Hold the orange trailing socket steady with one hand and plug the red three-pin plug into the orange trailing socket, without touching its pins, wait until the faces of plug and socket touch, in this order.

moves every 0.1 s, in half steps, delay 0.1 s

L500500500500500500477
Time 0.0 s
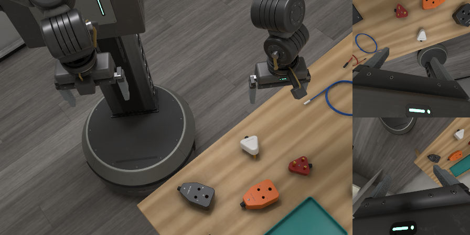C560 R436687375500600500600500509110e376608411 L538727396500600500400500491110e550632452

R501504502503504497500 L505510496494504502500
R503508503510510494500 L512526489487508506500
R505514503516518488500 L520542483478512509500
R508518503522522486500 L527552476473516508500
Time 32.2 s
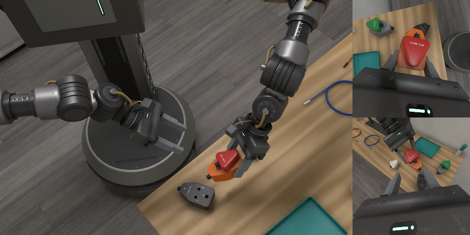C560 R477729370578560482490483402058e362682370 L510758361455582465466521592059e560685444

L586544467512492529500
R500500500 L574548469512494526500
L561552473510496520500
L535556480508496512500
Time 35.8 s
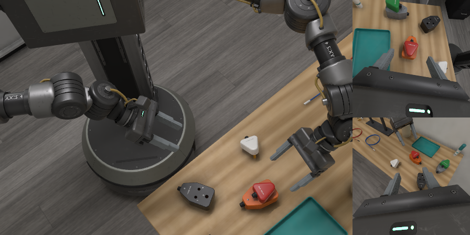C560 R475728371578560482490483402058e360681369 L541758357437572471458499591086e556685433

L507480505
L501490502
L500498500
hold
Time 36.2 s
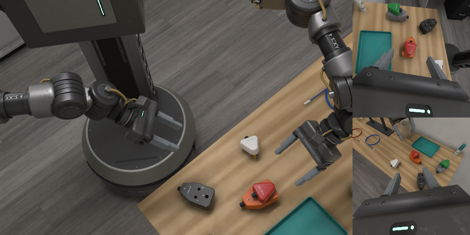C560 R475728371578560482490483402058e360681369 L543753358436572471458499591086e556682433

hold
hold
hold
hold
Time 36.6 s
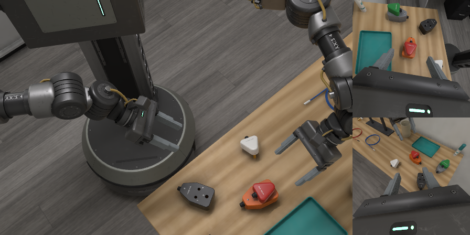C560 R475728371578560482490483402058e360681369 L543752358436572471458499591086e556682433

hold
hold
hold
hold
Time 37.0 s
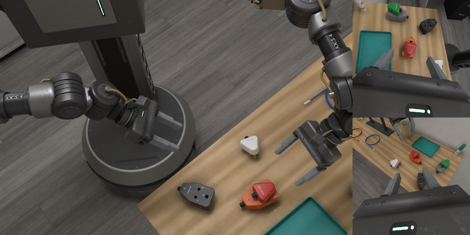C560 R475728371578560482490483402058e360681369 L543753358436572471458499591086e556682433

hold
hold
hold
hold
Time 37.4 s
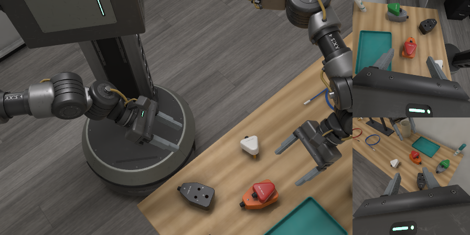C560 R475728371578560482490483402058e360681369 L543753358436572471458499591086e556682433

done
